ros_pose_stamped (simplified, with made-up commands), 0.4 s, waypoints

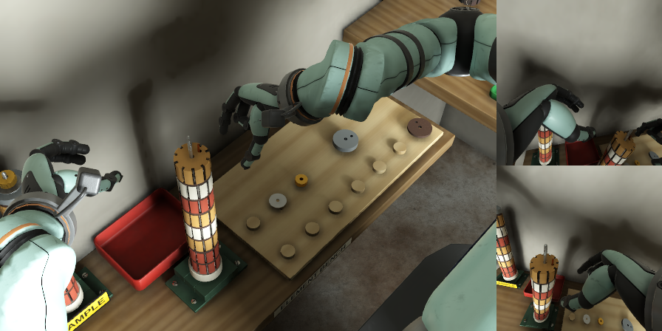R 436 4 292, 14 43 -89, 95 -30 0, 35, tips 13 6 105, 12 70 106, 5 37 54. L 469 182 380, 8 -82 -57, -100 -9 -1, 40, tips 13 -13 104, 18 -65 105, 4 -66 105. Base. Camera 32 378 949, 44 -43 -79, -71 -70 -2
right_pose: {position: {x: 0.4358, y: 0.0038, z: 0.2924}, orientation: {x: -0.785, y: -0.573, z: -0.188, w: 0.139}}
right_gripper: {position: 0.0346}
right_thumb: {thumb_x: 0.0126, thumb_y: 0.0065, thumb_z: 0.1047}
right_index: {index_x: 0.0120, index_y: 0.0699, index_z: 0.1056}
right_middle: {middle_x: 0.0055, middle_y: 0.0374, middle_z: 0.0544}
left_pose: {position: {x: 0.4692, y: 0.1816, z: 0.3804}, orientation: {x: 0.654, y: -0.599, z: 0.343, w: 0.309}}
left_gripper: {position: 0.0397}
left_thumb: {thumb_x: 0.0128, thumb_y: -0.0132, thumb_z: 0.1044}
left_index: {index_x: 0.0177, index_y: -0.0650, index_z: 0.1051}
left_middle: {middle_x: 0.0035, middle_y: -0.0660, middle_z: 0.1048}
base: {forward: 0.0000, left: 0.0000, turn_left: 0.000}

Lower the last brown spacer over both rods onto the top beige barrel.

right_pose: {position: {x: 0.4171, y: -0.1410, z: 0.2160}, orientation: {x: -0.638, y: -0.750, z: -0.133, w: 0.112}}
right_gripper: {position: 0.0338}
right_thumb: {thumb_x: 0.0126, thumb_y: 0.0069, thumb_z: 0.1047}
right_index: {index_x: 0.0130, index_y: 0.0709, index_z: 0.1056}
right_middle: {middle_x: 0.0055, middle_y: 0.0366, middle_z: 0.0619}
left_pose: {position: {x: 0.4690, y: 0.1804, z: 0.3806}, orientation: {x: 0.654, y: -0.599, z: 0.343, w: 0.308}}
left_gripper: {position: 0.0402}
left_thumb: {thumb_x: 0.0123, thumb_y: -0.0126, thumb_z: 0.1039}
left_index: {index_x: 0.0177, index_y: -0.0653, index_z: 0.1051}
left_middle: {middle_x: 0.0035, middle_y: -0.0662, middle_z: 0.1048}
base: {forward: -0.0001, left: 0.0001, turn_left: 0.000}
